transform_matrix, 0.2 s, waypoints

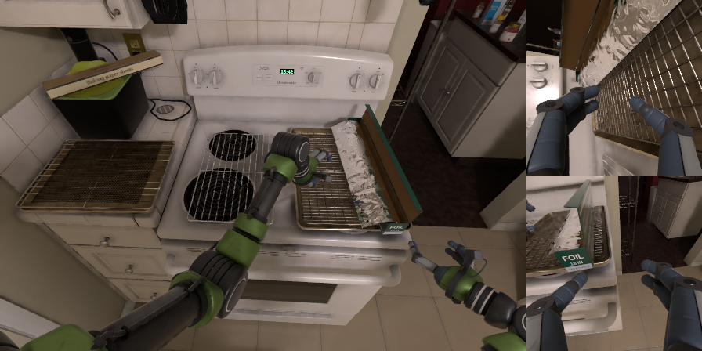R 454 -410 76, 91 -4 -42, -4 -100 0, 76, tips 0 -47 146, 12 46 147, -12 46 147. L 712 -155 90, 64 -59 -50, -48 21 -85, 42, tips 0 30 145, 12 -29 146, -12 -29 147. Camera 113 2 702, 67 4 -74, 5 -100 0
right matrix: 0.422 -0.044 0.905 0.454 -0.023 -0.999 -0.038 -0.410 0.906 -0.005 -0.423 0.076; gripper: 0.076; thumb: 0.000 -0.047 0.146; index: 0.012 0.046 0.147; middle: -0.012 0.046 0.147
left matrix: -0.606 -0.477 0.637 0.712 -0.782 0.209 -0.587 -0.155 0.146 -0.854 -0.499 0.090; gripper: 0.042; thumb: 0.000 0.030 0.145; index: 0.012 -0.029 0.146; middle: -0.012 -0.029 0.147

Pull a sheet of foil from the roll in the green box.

right matrix: 0.422 -0.043 0.906 0.454 -0.022 -0.999 -0.038 -0.410 0.906 -0.004 -0.422 0.076; gripper: 0.077; thumb: 0.000 -0.048 0.146
left matrix: -0.734 -0.359 0.577 0.711 -0.679 0.366 -0.637 -0.192 0.018 -0.859 -0.512 0.089; index: 0.012 -0.029 0.147
